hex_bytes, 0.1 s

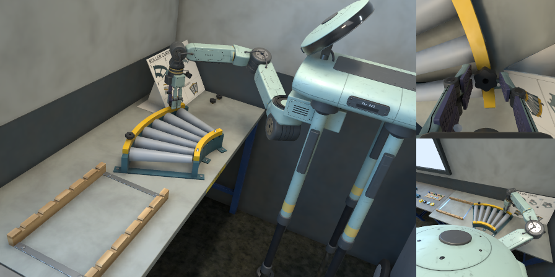R -57 768 1517, 0 100 0, -60 0 80, 44. Base. Camera 1668, 7 53 85, 99 -14 0

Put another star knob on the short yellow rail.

7F080578B80080080091F800800800
